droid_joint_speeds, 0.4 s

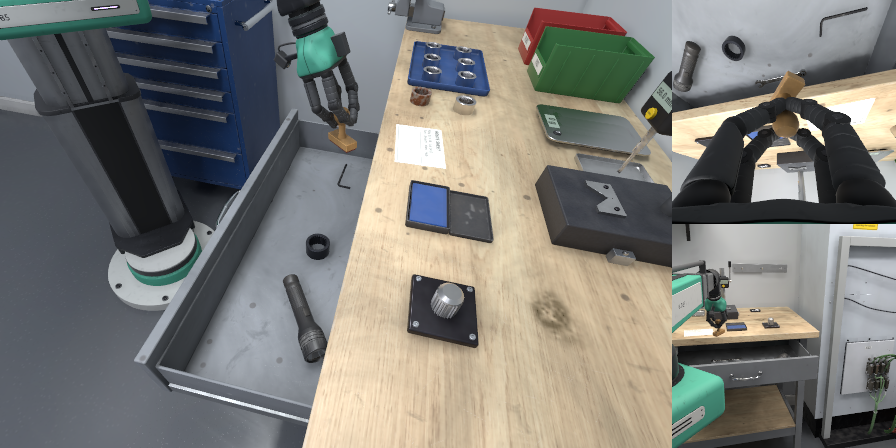R joints -32 73 107 0 -65 -90, 694 410 244, 36 23 -91, -54 84 0, 0, tips 18 -3 146, 18 8 146, -18 6 147, -18 -6 147. Torso joints 884. Camera 1158 79 571, -55 40 -73, 54 84 6

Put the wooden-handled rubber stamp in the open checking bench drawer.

[-0.01, -0.011, -0.011, 0.00, 0.01, -0.01, 1.00, 0.000, 0.000, 0.000, 0.000, 0.000, 0.000, 0.000, 0.000, 0.000, 0.000, 0.000, 0.000, 0.000]
